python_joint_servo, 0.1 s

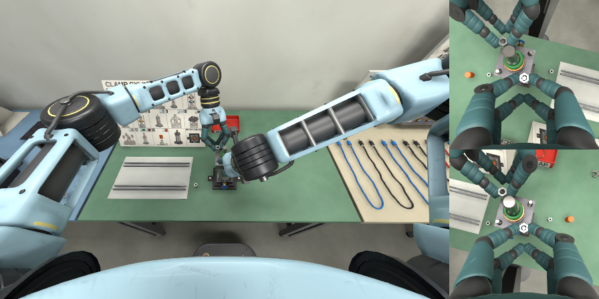R joints 114 25 -114 135 -112 68 11, 372 -28 192, 44 11 -89, 25 -97 1, 9, tips 18 -13 130, 19 12 130, -19 7 129, -19 -6 129. L joints 87 14 -90 66 113 -99 -23, 456 27 190, -45 -11 -89, -24 97 0, 9, tips 19 12 130, 19 -12 131, -19 -6 128, -19 6 128. Torso joints 780. Base. Head 0 54. Camera 128 0 620, 58 0 -81, 0 -100 0
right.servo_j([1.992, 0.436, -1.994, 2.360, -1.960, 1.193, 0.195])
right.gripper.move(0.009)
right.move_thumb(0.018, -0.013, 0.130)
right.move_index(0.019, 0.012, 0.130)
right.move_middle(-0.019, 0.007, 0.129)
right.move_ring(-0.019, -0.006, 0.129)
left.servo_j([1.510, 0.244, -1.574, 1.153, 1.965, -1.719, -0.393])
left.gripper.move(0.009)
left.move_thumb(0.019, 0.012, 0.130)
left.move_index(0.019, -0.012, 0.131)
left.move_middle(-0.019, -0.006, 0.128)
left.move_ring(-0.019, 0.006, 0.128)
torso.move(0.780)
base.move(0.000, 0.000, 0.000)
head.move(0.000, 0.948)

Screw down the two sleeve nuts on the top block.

right.servo_j([2.004, 0.558, -2.038, 2.397, -1.992, 1.053, -0.089])
right.gripper.move(0.015)
right.move_thumb(0.018, -0.017, 0.130)
right.move_index(0.019, 0.016, 0.130)
right.move_middle(-0.019, 0.011, 0.129)
right.move_ring(-0.019, -0.010, 0.129)
left.servo_j([1.499, 0.355, -1.556, 1.291, 1.971, -1.617, -0.150])
left.gripper.move(0.015)
left.move_thumb(0.019, 0.016, 0.130)
left.move_index(0.019, -0.016, 0.131)
left.move_middle(-0.019, -0.010, 0.128)
left.move_ring(-0.019, 0.010, 0.128)
